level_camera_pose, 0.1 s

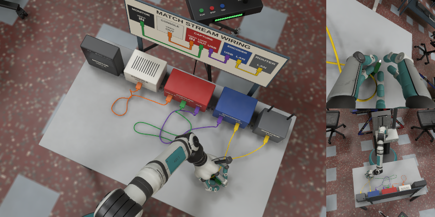R 214 1364 130, 54 72 -44, -78 22 -59, 36, tips 0 -26 147, 24 -8 147, 15 21 147, -15 21 146, -24 -8 147. Base. Camera 1403, 0 95 30, 100 0 0
R553841283554572456422522441036t500500500i500500500m500500500r500500500l500500500 B500500500

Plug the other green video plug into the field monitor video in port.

R554843282554572456422522441033t500502500i497501499m498499499r501499499l503501499
